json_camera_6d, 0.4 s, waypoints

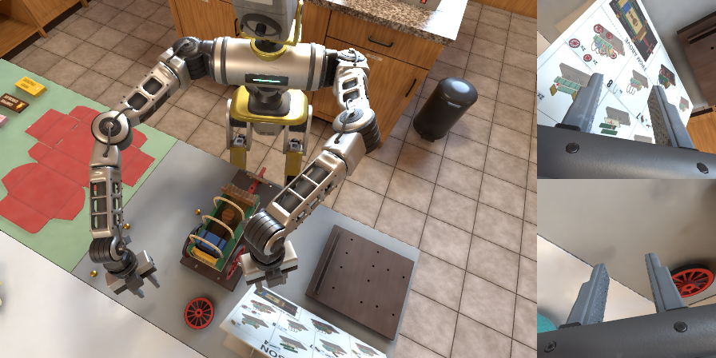R -344 312 847, 18 70 69, 82 -49 28, 37. L 6 239 686, 6 68 73, 95 -26 16, 46. Base. Camera 953, 2 -48 -88
{"right": {"position": [-0.344, 0.312, 0.847], "rotation": [-0.540, -0.520, 0.662, 0.822, -0.493, 0.284], "gripper": 0.037}, "left": {"position": [0.006, 0.239, 0.686], "rotation": [-0.300, -0.688, 0.660, 0.952, -0.259, 0.163], "gripper": 0.046}, "base": [0.000, 0.000, 0.000]}

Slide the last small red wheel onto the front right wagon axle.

{"right": {"position": [-0.343, 0.313, 0.847], "rotation": [-0.540, -0.520, 0.662, 0.823, -0.492, 0.285], "gripper": 0.037}, "left": {"position": [0.008, 0.239, 0.686], "rotation": [-0.300, -0.689, 0.660, 0.952, -0.258, 0.163], "gripper": 0.046}, "base": [0.000, 0.000, 0.187]}
